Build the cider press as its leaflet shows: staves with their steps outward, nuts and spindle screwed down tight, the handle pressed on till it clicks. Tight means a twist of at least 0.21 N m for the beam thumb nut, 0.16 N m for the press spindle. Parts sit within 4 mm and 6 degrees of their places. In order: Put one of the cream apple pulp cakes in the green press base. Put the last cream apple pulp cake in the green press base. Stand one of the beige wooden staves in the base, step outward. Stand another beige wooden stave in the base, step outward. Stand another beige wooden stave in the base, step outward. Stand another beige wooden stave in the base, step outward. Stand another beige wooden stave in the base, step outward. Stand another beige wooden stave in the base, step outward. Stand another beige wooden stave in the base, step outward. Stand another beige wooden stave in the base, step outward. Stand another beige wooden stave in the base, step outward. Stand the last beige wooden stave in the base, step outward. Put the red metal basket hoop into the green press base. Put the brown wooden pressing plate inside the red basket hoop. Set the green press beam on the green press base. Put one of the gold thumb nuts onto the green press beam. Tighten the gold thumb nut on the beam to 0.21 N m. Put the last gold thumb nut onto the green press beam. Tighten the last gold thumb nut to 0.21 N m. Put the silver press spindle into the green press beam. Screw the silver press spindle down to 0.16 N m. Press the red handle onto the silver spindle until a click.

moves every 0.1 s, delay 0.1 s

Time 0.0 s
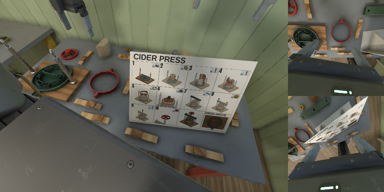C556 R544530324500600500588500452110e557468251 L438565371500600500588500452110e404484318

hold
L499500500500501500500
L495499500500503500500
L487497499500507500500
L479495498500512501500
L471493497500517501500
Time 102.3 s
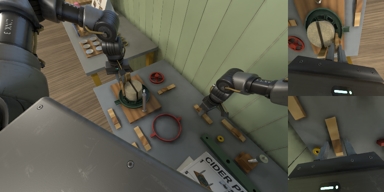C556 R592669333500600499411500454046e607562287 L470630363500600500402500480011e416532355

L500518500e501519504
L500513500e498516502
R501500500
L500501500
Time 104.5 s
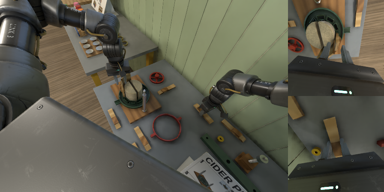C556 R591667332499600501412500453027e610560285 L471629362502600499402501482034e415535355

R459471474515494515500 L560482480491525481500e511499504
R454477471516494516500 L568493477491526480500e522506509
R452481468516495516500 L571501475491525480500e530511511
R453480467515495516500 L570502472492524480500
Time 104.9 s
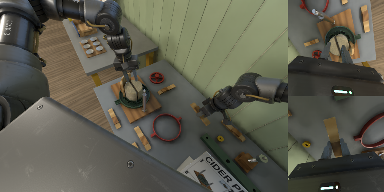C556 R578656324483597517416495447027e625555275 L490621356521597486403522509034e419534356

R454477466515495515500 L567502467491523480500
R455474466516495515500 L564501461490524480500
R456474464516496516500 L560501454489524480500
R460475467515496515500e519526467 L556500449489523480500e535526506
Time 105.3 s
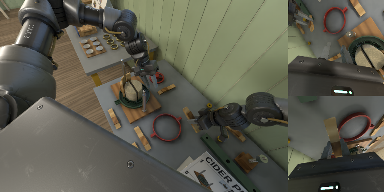C556 R560647312464586535421491440027e636559262 L515621344536587466418547533034e431540360

R474482478510498510500e512518478 L551500444489522480500e535527504
R488491490505499505500e505508490 L544499445489520482500e536527502
L529500462492513488500
L513500483
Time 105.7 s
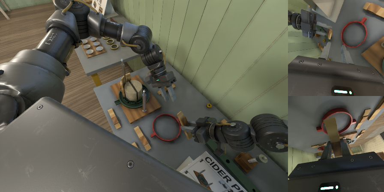C556 R549640303451574545424489436027e641567254 L536621322542569440447572546034e447552362

hold
L499500499500500499500
R500500500
hold
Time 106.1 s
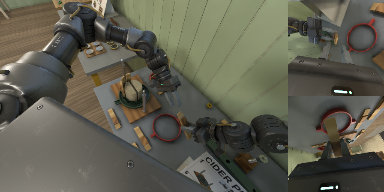C556 R549640303451574545424489436027e641567253 L538621319542566438451574546034e448553362

hold
L506509492
L511518484500499500500
L514523479
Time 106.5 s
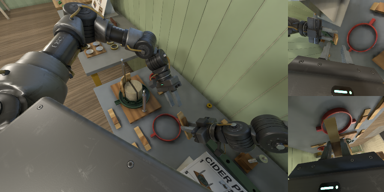C556 R549640303451574545424489436027e641567253 L539622319542566438451574546034e448553362

L513520482
L511515486
L508511489
L504506494
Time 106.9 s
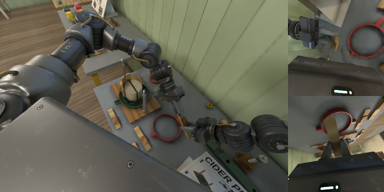C556 R549641303451574545424489436027e641567253 L543630311543566438450574545034e454560361

L501503497
hold
hold
hold
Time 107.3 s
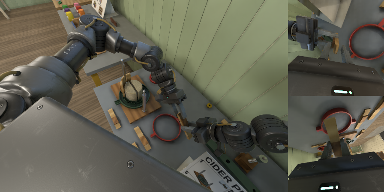C556 R549640303451574545424489436027e641567253 L545632310543566438450574545034e456561361

L500499500500500500466
hold
hold
hold
L500500500
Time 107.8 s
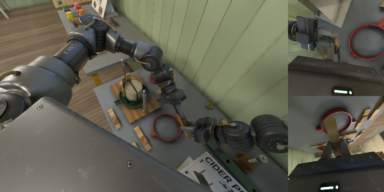C556 R549640303451574545424489436027e641567253 L545631310543566438450574545011e456561361

hold
hold
hold
R500500500500500500519
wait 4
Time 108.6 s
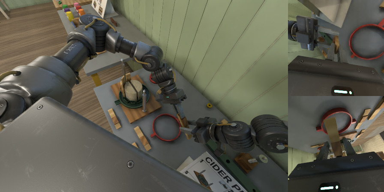C556 R549641303451574545424489436046e641567253 L545632310543566438450574545011e456561361

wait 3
R511490489498501501500 L490508507502503500500
R524483478494503502500 L480513514504507499500
R538487465488508505500 L468507518510515497500
R545501458481513507500 L462493518515522496500e491464503
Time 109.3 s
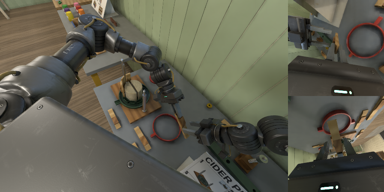C556 R553637299451575544423486437046e644563249 L541634312541568438452573549011e455561361

R549512453478516508500 L456478518519528495500
R548517451479517506500e518491443 L454469516519529496500
R546518449480517505500e514493442 L451463514519529496500
R543517448481517504500e509495443 L448462514518529496500
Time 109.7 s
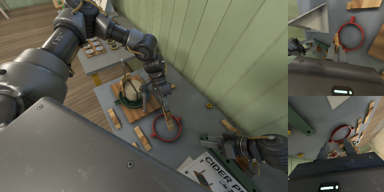C556 R570640283451580534416465459046e652559227 L526628319526578444477562575011e449545362

R542516447481517503500e507497440 L445465513518529496500
R541515445482518501500e503500437 L443469515518528497500
R540513443482519500500e499500437 L441477520518527498500
R538510441483519499500 L441484526518527499500
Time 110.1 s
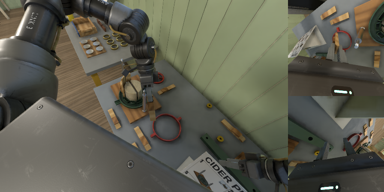C556 R588647260454586524411454493046e655558198 L503614326512591459515539591011e436522357

R536508440483519499500 L442493533519527499500
R534507440483519498500 L445499539520526499500e464493489
R532506439483520496500 L451506542520526500500e467503493
R531504438483520495500 L459513542520525500500e474508495
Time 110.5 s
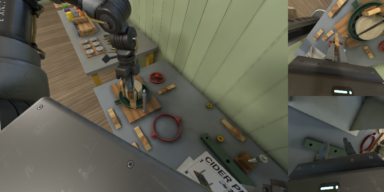C556 R600649240459590516413456522046e652556180 L484611337504597477543519588011e425518353

R530503437483520495500 L476524538516520501500
R530503435483520495500 L492533531511514501500e502524509
R529504434483520495500 L502536521506507501500e507532513
R526505434483519496500 L504531511503503500500
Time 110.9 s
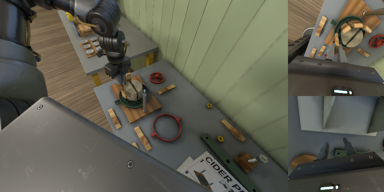C556 R613651213468595505422471556046e640556154 L474621352500600498566502575011e420526355

R520506433483518497500 L502519504
R515507431482517497500e482488475
R513507430482516497500e485483481
R512507434483515497500 L501500500
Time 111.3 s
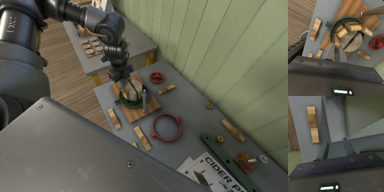C556 R619653190471595493436486576046e633554144 L475628353500600500567500574011e421530356

R509505456489510498500
R504502481495505499500
hold
hold
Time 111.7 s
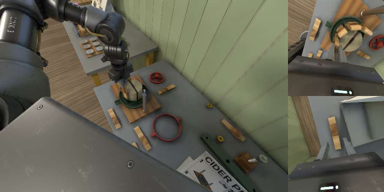C556 R622655172471594483448499586046e630550140 L475628354500600500567500574011e421530356

hold
hold
R496515495499499500500 L500503499
R492530492 L499507499
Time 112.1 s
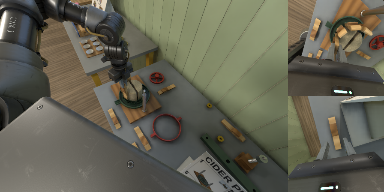C556 R622655172471594482448500585046e630550140 L475628354500600500567500574011e421530356

R489537491 L499511499
R491532493e514504517 L500513500
R492525494e514502518 L500517500
R494518496e513501516 L500518500
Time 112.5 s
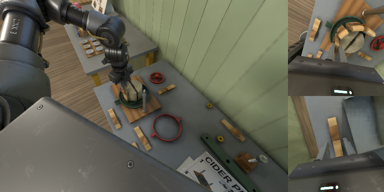C556 R619666169471594481447501585046e635552146 L475631353500600500567500574011e421533357

R496510498 L500513500e501514502
L500506500
hold
hold
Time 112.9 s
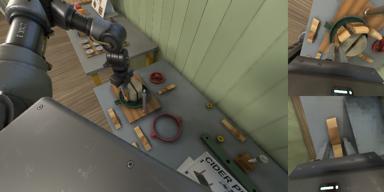C556 R617671168471594481447501585046e638552150 L475636353500600500567500574011e422537358

hold
R500500501500500500460 L500500500500500500523
R500500501500500500460
R500500500500500500460
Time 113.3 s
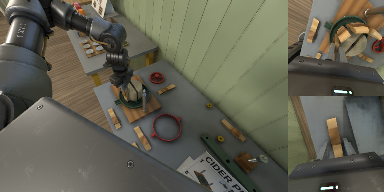C556 R617671168471594481447501585038e638552150 L475636353500600500567500574011e422537358

R500500500500500500470
hold
hold
hold
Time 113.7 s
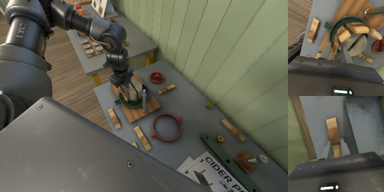C556 R617671168471594481447501585027e638552150 L475636353500600500567500574034e422537358

hold
R501482504501501501500 L500482500
R504465511502503502500e488482485 L502465498499497500500e496489496
R509457528503507504500e491484489 L512453493495489498500e496473494
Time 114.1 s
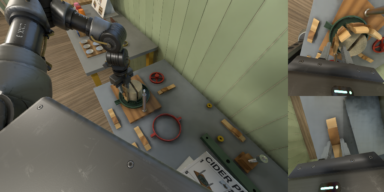C556 R617670168471594482448500585027e637552149 L475634353500600500567500574034e421536357

R514463545504510507500 L523455486491479495500e500473494
R519470560505512508500 L538461481488472494500e510475496
R520474566506513509500 L550467476486469494500
R515477568506513509500 L556473473485468493500
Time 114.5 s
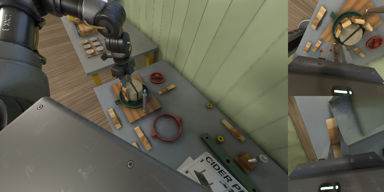C556 R623654186462592492460491591027e637550149 L485616348508599490544506589034e424526356

R508480569505514509500 L556478472485468493500
R493484569505514509500 L555484470484468493500
R480487568505514510500 L555489469484468494500e522509507
R467491564504513512500 L553495467483468495500e522513507
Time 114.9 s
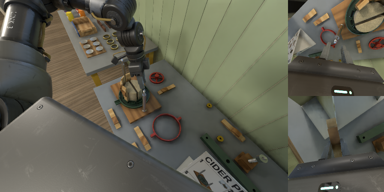C556 R625647212451587506478481596027e644553160 L506608337523595477505523597034e431528358

R461493560504513512500 L551499466483469495500e522517507
R456494558504514512500 L550501465483469495500e523521507
R454493557504514513500 L549502465482469495500
R453492556503514514500 L548502465482468495500
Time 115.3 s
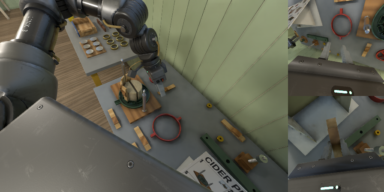C556 R610645235441578519499475597027e648557169 L525608324539587470469543585034e441534360

R453492556503514514500 L545503467482470496500
R453491556503514513500 L531502478488480497500
R453490556503514514500e508517536
R453489555503514514500
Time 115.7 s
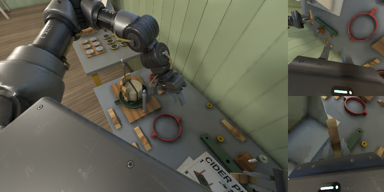C556 R595642254433568531518473595027e651561179 L539609313552580468448559562034e448541361

R453487556504514515500
R454487555504514515500
R455487556504514515500
R455487556504514515500
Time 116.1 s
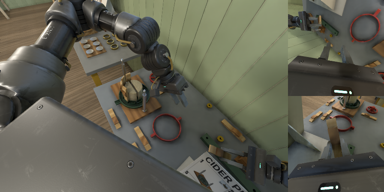C556 R578638275429553546538475589027e653570193 L540608313553579468447560560034e448541361

R456487555503514515500e490536546
R455486555503515516500e486538547
R458486552503514515500
R471491535503510510500 L500500500
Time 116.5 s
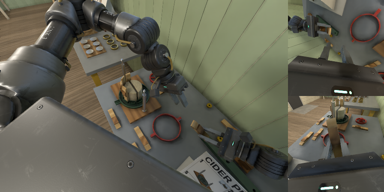C556 R561633296429537560558481580027e650583211 L540608313553579468447560560034e448541361

R488496516
hold
hold
hold
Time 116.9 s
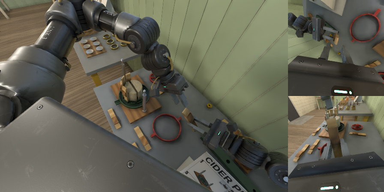C556 R554630305432529567566485574027e646590218 L540608313553579468447560560034e448541362

L506511496500499500500
L512522492
L515527489500499500500e525518499
L515523490
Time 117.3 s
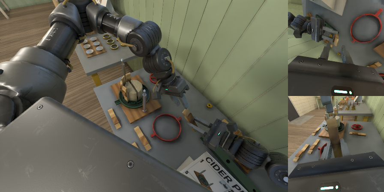C556 R554630305432529567566485574027e646590218 L543613311553579469447560560034e454546361

L512518492
L508514494
L505508498
hold
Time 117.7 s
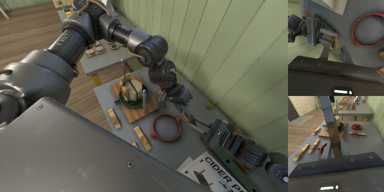C556 R554631305432529567566485574027e646590218 L547620309553579469447560560034e458550361

hold
hold
L499500499500500500466
hold
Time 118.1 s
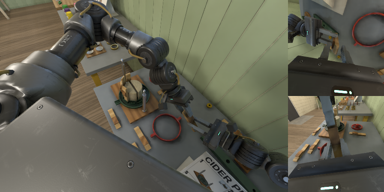C556 R554630305432529567566485574027e646590218 L547621308553579469447560560034e459551361

hold
hold
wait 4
R500499500500500500519
hold
